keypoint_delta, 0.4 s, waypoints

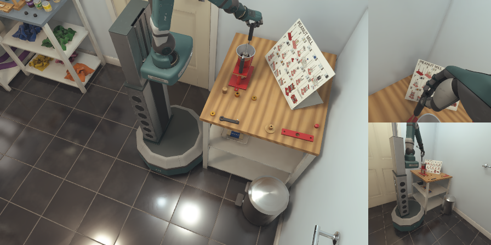R 298 1023 1186, 10 94 33, 99 -7 -9, 14, tips 14 32 125, 24 61 125, 6 60 126. Base. Camera 2125, -5 86 51, 100 6 0

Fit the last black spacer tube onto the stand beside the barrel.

R500560500513499499486501501t501520493i498492497m499489495
